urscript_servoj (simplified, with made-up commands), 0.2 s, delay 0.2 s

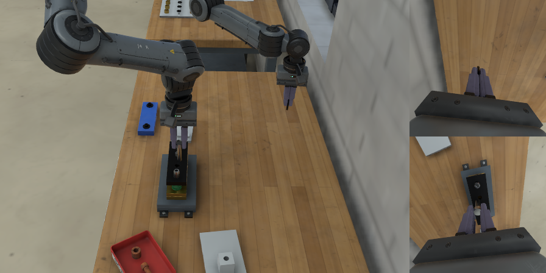R joints 60 39 -105 112 -65 -34 26, 297 -164 186, 0 0 -100, -73 -68 0, 17. L joints -9 0 -3 99 41 -89 89, 360 280 142, 0 0 -100, -80 -60 0, 5. Torso joints 731. Base. Camera 991 -834 963, -53 59 -62, 73 68 2
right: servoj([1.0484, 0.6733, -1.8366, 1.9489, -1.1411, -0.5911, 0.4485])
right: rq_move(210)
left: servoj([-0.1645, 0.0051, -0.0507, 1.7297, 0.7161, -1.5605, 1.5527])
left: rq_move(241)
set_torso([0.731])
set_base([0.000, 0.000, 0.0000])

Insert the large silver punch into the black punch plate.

right: servoj([1.0211, 0.6814, -1.8500, 1.9243, -1.0975, -0.6071, 0.4038])
right: rq_move(255)
left: servoj([-0.1641, 0.0058, -0.0525, 1.7293, 0.7167, -1.5604, 1.5539])
left: rq_move(255)
set_base([0.000, 0.000, 0.0003])
